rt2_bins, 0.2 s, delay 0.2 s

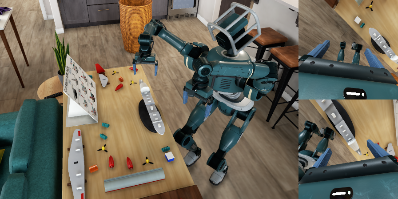R 417 -299 281, 0 -1 -100, 64 -76 0, 110. L 514 135 350, 0 0 -100, 0 -100 0, 110. Base. Camera 1232 581 1069, -54 -56 -64, -72 69 1

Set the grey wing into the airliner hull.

0 128 128 128 128 128 128 0 128 128 128 128 128 128 0 174 128 142
